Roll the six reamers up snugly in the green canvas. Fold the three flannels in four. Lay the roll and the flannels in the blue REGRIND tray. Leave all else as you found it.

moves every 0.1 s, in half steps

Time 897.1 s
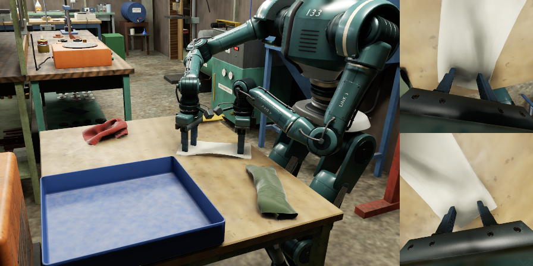C522 R492632536500600500452500412049e500562609 L537633533500600500511500599050e591604489

R520504486502470499500 L522502529500472500500
R523502484500472500500 L520502526500472500500
R525502483499472498500 L519502529500472500500
R525504483499472498500 L518502527500472500500
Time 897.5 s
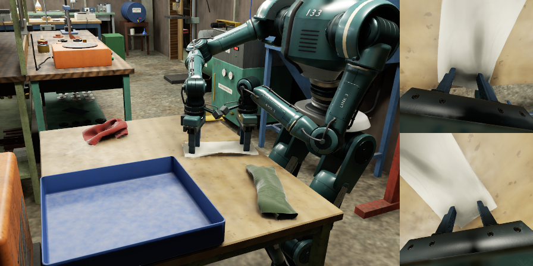C522 R497632533500600500474500403049e500562606 L541633539499600499488501599050e595606496

R525502483500472500500 L516502528500472500500
R500500500500500500500 L500500500500500500500
R500500500
hold
hold
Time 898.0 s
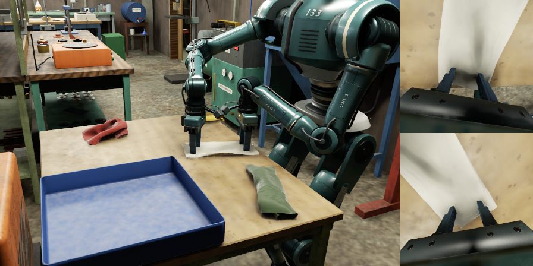C522 R497632533500600500474500403049e500562606 L541633539499600499487501599050e595606496

hold
hold
Le480492474
L500502504e458482447
Le446474437
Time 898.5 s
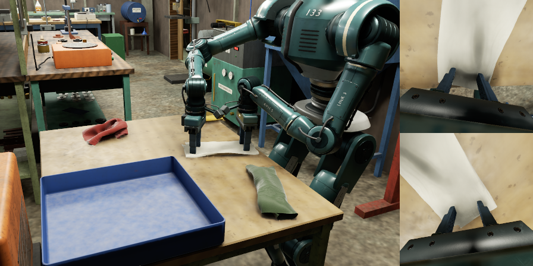C522 R497632533500600500474500403049e500562606 L541633539499600499487501599050e591604491

Le445470440
Le444464443
Le444458447
L498500501501500502500e444452452
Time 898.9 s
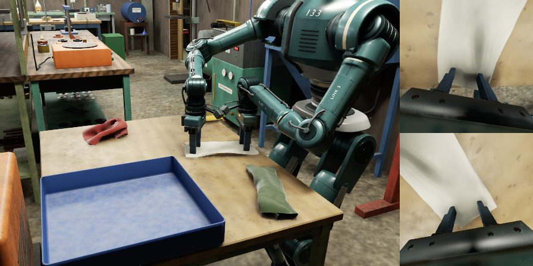C522 R497632533500600500474500403049e500562606 L541633539500600499487501599050e579596479

Le443446457
L500500500500502500500e443442462
L500500500e442438469
Le443432475
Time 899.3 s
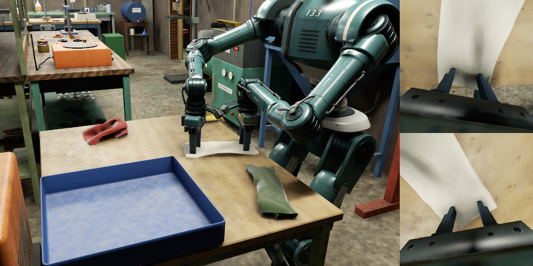C522 R497632533500600500474500403049e500562606 L541633539499600499488501599050e567584470

Le446430482
Le466452490
hold
hold
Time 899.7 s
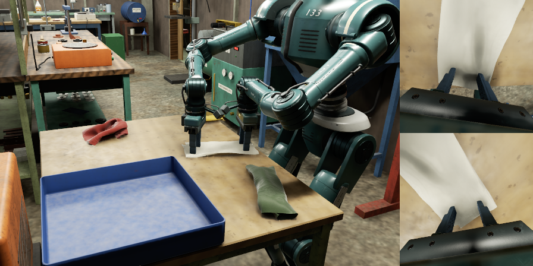C522 R497632533500600500474500403049e500562606 L541633539499600499487501599050e560574468

hold
R500502500 L500502500
L500504500
R500504500
L500504500
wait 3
R500504500
R502504499500498500500 L501502502500498500500
R505504497500494500500 L503502505500496500500
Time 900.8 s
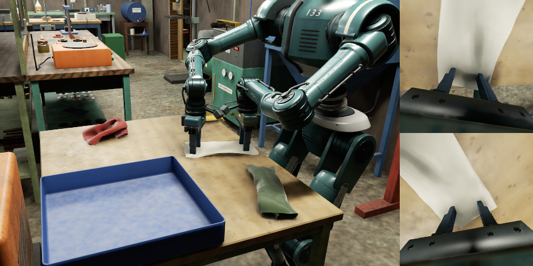C522 R497632533499600499475499403049e500562606 L541633539499600499487501599050e560575468

R507504496502492499500 L506502508500492500500
R512502496502490499500 L508502512500490500500
R513504496499488498500 L509502513500488500500
R515504495499486498500 L509502513500488500500
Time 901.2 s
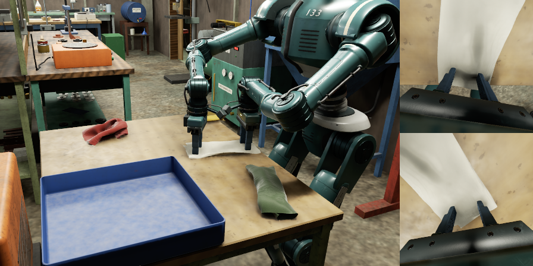C522 R499632532499600500480500402049e500562605 L543633541499600500481500598050e560576470

R515504495502486499500 L509502513500488500500
R517504494502488499500 L512502514500488500500
R518504495500488500500 L512502514500486500500
R518504495500486500500 L510502515500486500500
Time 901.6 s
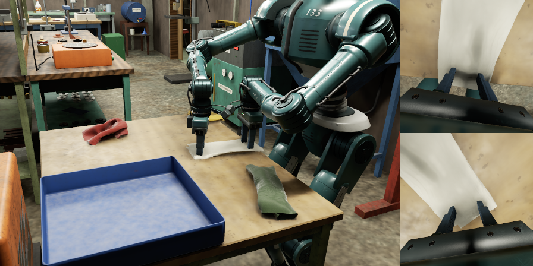C522 R502632531500600500489500401049e500562604 L545633544499600499472500596050e561578472

R516504496502486499500 L509502513499488498500
R513504496501488497500 L508502512499490498500
R512504496499492498500 L507502510500492500500
R508504498500494500500 L504502507500494500500
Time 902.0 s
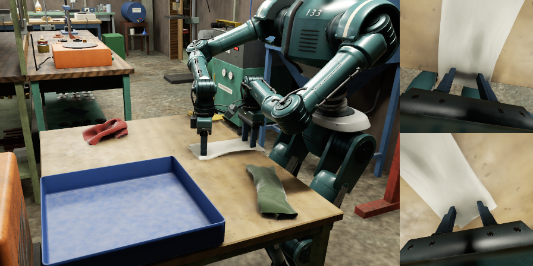C522 R504632530500600500498500400049e500562603 L546633546500600499464501593050e561580474

R506502499
R503504501
R501504502
hold
hold
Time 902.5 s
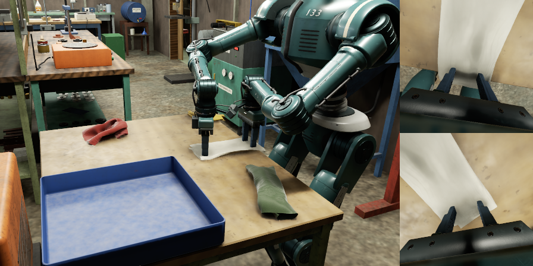C522 R505632529500600499500499400049e500562602 L547633547500600499462501593050e561580475

R501500502502500499496 L502500499500500500493
R501494502 L502494499
R500480504500504500500 L502484499500500500497
R499470507500510500500 L499474498501500502500
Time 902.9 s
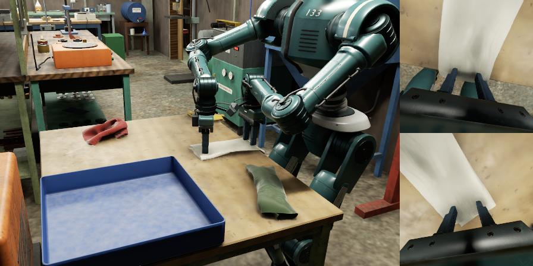C522 R505630530500600500498500400045e500561603 L547631547500600499462500593042e561580475

R500470513500520500500 L501474497504500503500
R500476518500528500500 L503480496505500502500
R499482525502534499500 L504488496505500502500
R500488527502536499500 L504492494505498502500
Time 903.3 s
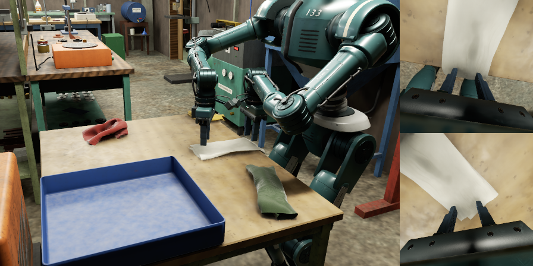C522 R505625534500600500477500403045e500560607 L548627546498600503462496593042e562579472

R501492529500538500500 L504494494505498502500
R503492528500538500500 L503496496506500504500
R501492529500538500500 L503496496508500503500
R500492527500538500500 L504496494507500501500
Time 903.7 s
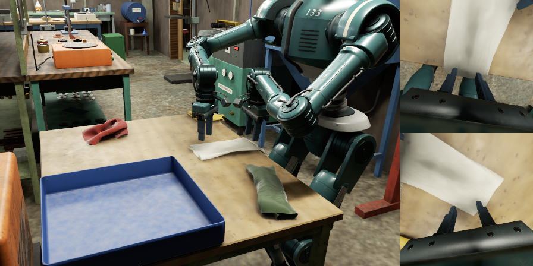C522 R506623540500600500450500413045e500560614 L548626545496600508462491592042e564579469

R502490526502538499500 L504494494505500502500
R502490526502538499500 L504494494506500504500
R501492529500538500500 L504496494506500504500
R501492529500538500500 L504496494508498503500
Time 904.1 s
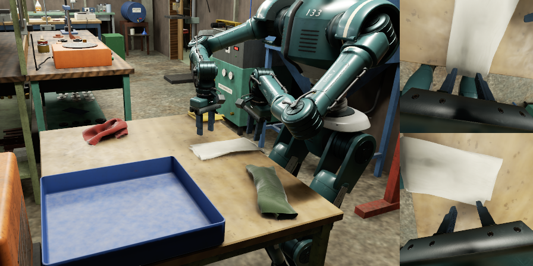C522 R506621546500600500428500431045e501560620 L549625544494599513462486591042e566579465

R500492527500538500500 L503494496508498503500
R502492526502538499500 L504496496505500502500
R502492526502538499500 L504496496505500502500
R506492526499536498500e507494528 L504496494508500503500
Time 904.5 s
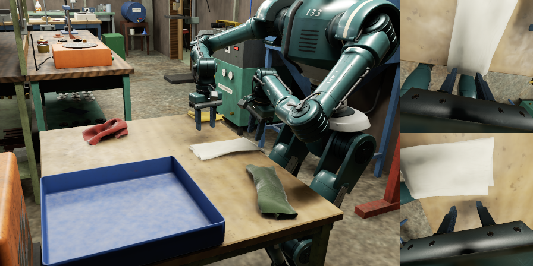C522 R506619551501600500413501451045e503560625 L550624543492598517462482591042e568580462

R512494523497536495500e508494530 L504498494508500503500
R514496520496536491500 L505498493508500503500
R518498518495536489500 L505498493510500502500
R521498516494536487500 L505498493510502502500
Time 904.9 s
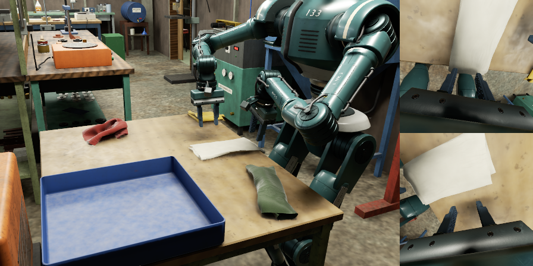C522 R510618556507600496402506479045e505560632 L551623541490597524462474589042e572580457

R524500517494536487500 L506500495511502504500
R524500517494534487500 L506500495511500504500
R523498515494534487500 L507500492510500502500
R523498515494536487500 L507500492510502502500
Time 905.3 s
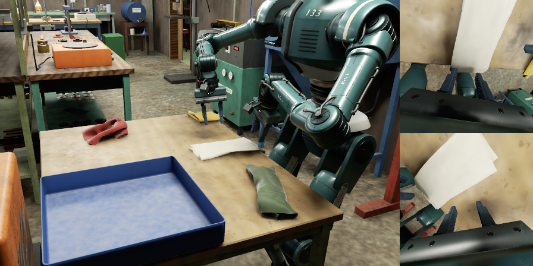C522 R514618560514598488401514504045e509560640 L552623540489594532463466587042e578580452

R523500515494536487500 L506500495512502501500
R524500517494536487500 L505500493510500502500
R524498517494534487500 L505500493510500502500
R521498516491534487500 L506500495511502504500
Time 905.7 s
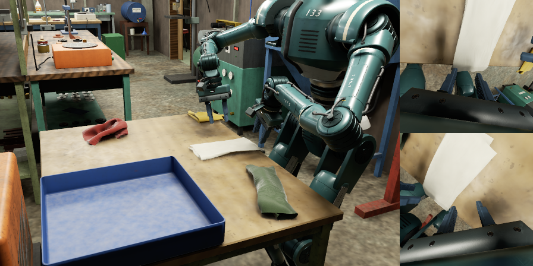C522 R520618563519596479407524529045e514559648 L554623539487591539465459584042e583580447

R523498515491536487500 L508500494511502504500e524490477
R523498515494536487500 L507500492510500502500
R521498516494534487500 L505500493510500502500
R521500516494534487500 L505502493512500501500
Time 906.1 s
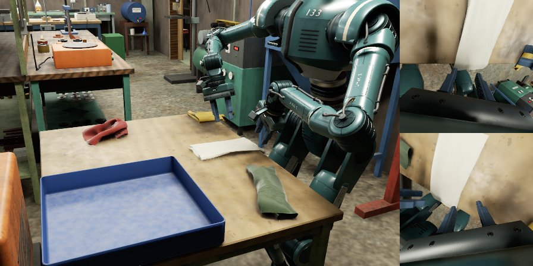C522 R524617567521593469421535550045e520555656 L555623537486588546466452581042e588578443

R524500517494536487500 L505502493511502504500
R526500516492536488500 L508500494511502504500
R525500514491534487500 L508500494510500502500
R524502512488532486500 L505502493510500502500
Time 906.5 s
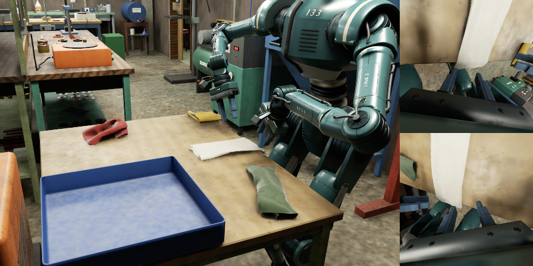C522 R530617570520588458440545566045e527550664 L557623536484584553467445577042e594577439

R527508509483528484500 L505502493510500502500
R529512508480526483500 L507504492509498500500
R528516506478526482500 L507504492509496500500
R530516505478524482500 L507504492509496500500
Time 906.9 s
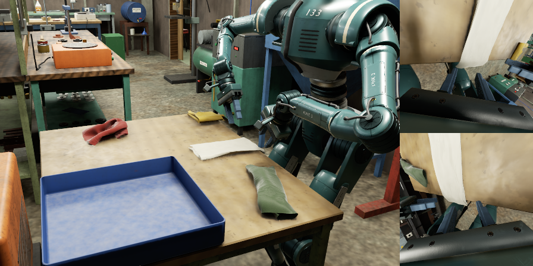C522 R535620571521578441460562568045e533544669 L558624534483580558466440572042e600575436

R531516504476524483500 L507504492507498501500
R529514504476524483500 L505504493507498501500
R523512502479520486500 L504502494506498499500
R519510502483516488500 L504502494506498499500
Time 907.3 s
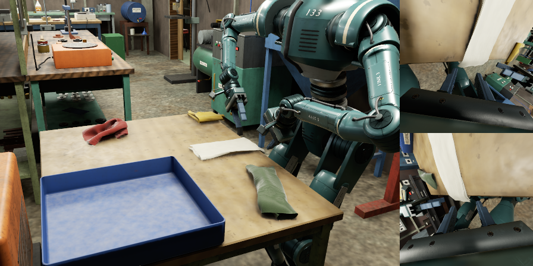C522 R540623572519567428476574563045e536542672 L559624533482577561465437569042e604574434

R518510500486514489500 L504502496
R517512498486510489500 L505504497504498500500
R514514493482508491500 L502504499
R513516489481508494500 L502504499503500501500
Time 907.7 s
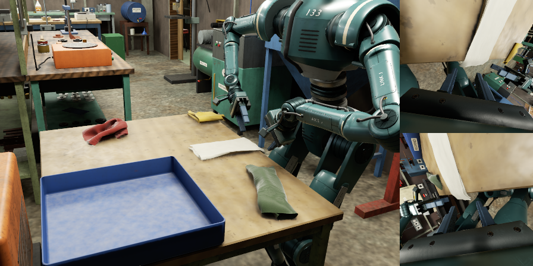C522 R544626572517555418488583554045e538545672 L560625532481575564465434566042e607573434

R511518486481508494500 L500504500503500501500
R508520480478506496500e533556499 L501504502
R505520479479502497500e537558497 L499504503
R502514486487500497500e528540497
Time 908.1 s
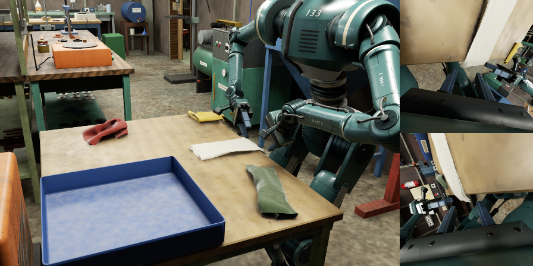C522 R546630568516543411493590543045e545556672 L560626533481574564465433566042e607574434

R501506493495500498500e514520497
R501502497e504506500
Re502502499
hold
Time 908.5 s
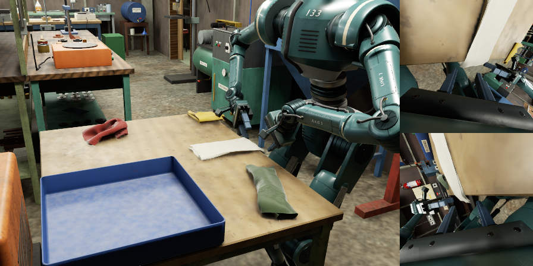C522 R546631567517541410493591541045e546558672 L560626533481574564465433566042e607574434

hold
R500502500 L501502502
R499502498 L499504503
R500504496 L498510505
R502506495498500501500 L497516508
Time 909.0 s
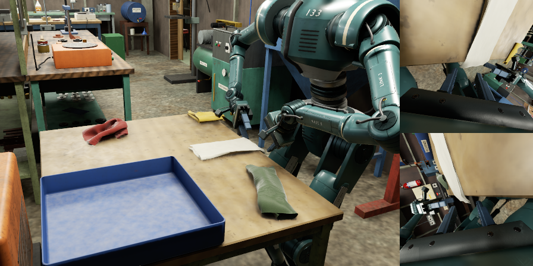C522 R546631567517541410493591541045e547559671 L560627533481574564465433566042e607574434

R502510495e515516499 L498520510
R501510493 L496520511
R502510490 L496520511
R500508487 L496518511
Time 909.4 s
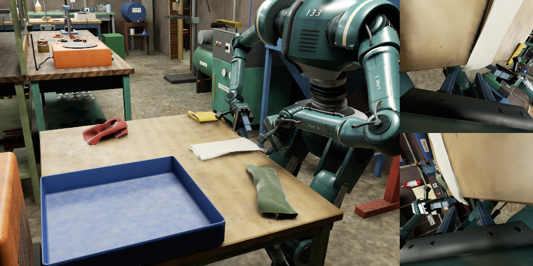C522 R546633565516540410493591540045e549562670 L559631536481574564465433566042e606577437

R503504483e508518494 L496514511
R504502478 L496510511
R506500477 L496508511
R504500476 L494506510
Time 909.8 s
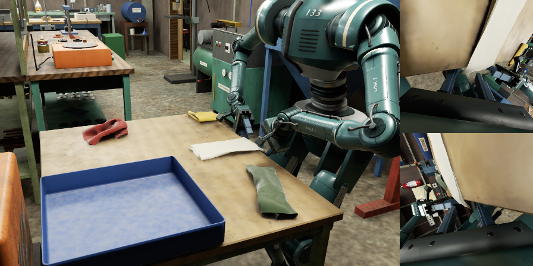C522 R547634561516540410493591540045e549566669 L558634538481574564465433566042e605580439

R503500479 L493502513
R504500480 L495500512
R502500486 L497500508
R503500492 L497500504
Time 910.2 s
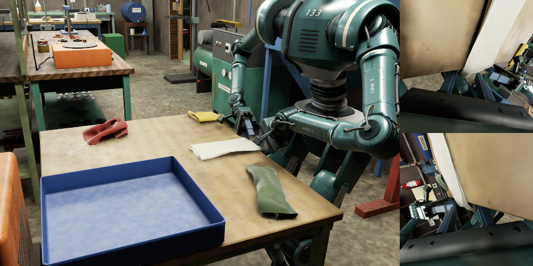C522 R548634557516540410493591540045e548569667 L557634540481574564465433566042e603581440

hold
hold
hold
R498500501500500500497 L500500500500500500497
hold
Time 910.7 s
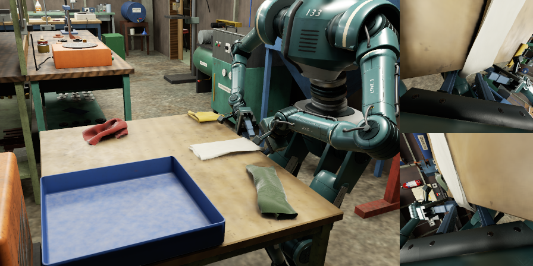C522 R548634557516540410493591540044e548569667 L557634540481574564465433566040e603581441

R500500500500500500497 L500500500500500500497
R500500500500500500497
R500500500500500500497 L500500500500500500497
R500500500500500500497
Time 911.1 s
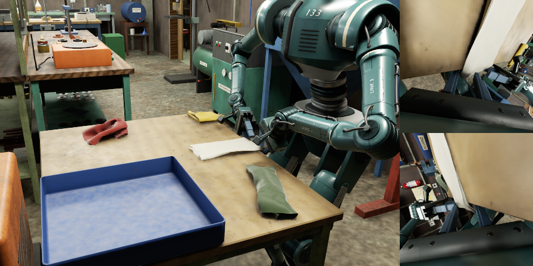C522 R548634557516540410493591540038e548569667 L557634540481574564465433566034e603581441

R500500500500500500497 L500500500500500500497
R500500500500500500497
R500500500500500500497 L500500500500500500497
R500500500500500500497
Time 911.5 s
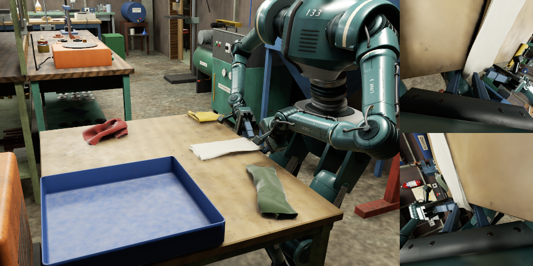C522 R548634557516540410493591540032e548569667 L557634540481574564465433566028e603582441

R500500500500500500497 L500500500500500500497
R500500500500500500497
R500500500500500500497 L500500500500500500497
R500500500500500500497
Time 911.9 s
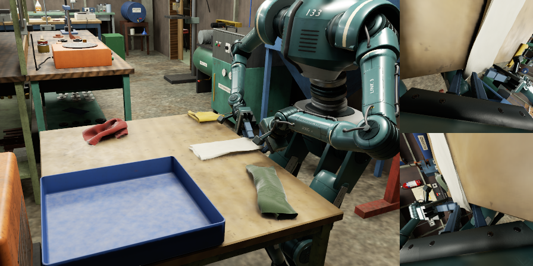C522 R548634557516540410493591540026e548569667 L557634540481574564465433566022e603582441

R500500500500500500497 L500500500500500500497
R500500500500500500497
R500500500500500500497 L500500500500500500497
R500500500500500500497
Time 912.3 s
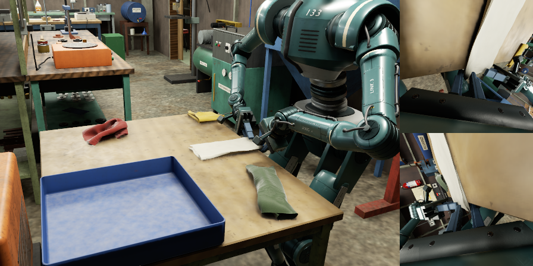C522 R548634557516540410493591540020e548569667 L557634540481574564465433566016e603582441

R500500500500500500497 L500500500500500500497
R500500500500500500497
R500500500500500500497 L500500500500500500497
R500500500500500500497
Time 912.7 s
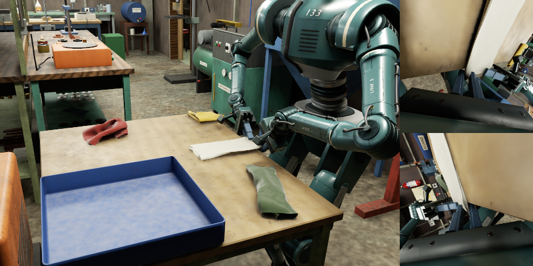C522 R548634557516540410493591540014e548569667 L557634540481574565465433566013e603581441

R500500500500500500497
R500500500500500500497
hold
R500500500500500500497
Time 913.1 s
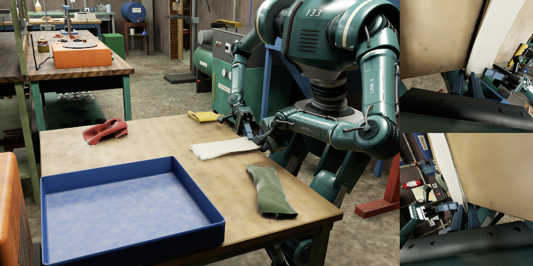C522 R548634557516540410493591540009e548569667 L557634540481574565465433566013e603581441

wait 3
L500500500
hold
R499504503
L500498500
